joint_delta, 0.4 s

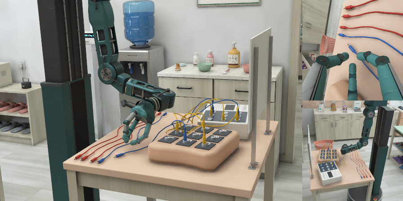R joints -1 -2 77 -79 -111 -72, 270 -193 54, -26 -66 -70, 26 65 -71, 22, tips 0 -19 153, 17 10 152, -17 10 152. Torso joints 795. Base. Camera 911 -1449 552, -39 89 -24, 92 39 -4

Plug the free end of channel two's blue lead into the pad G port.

R583539352470552592499t500501501i500500500m500500500
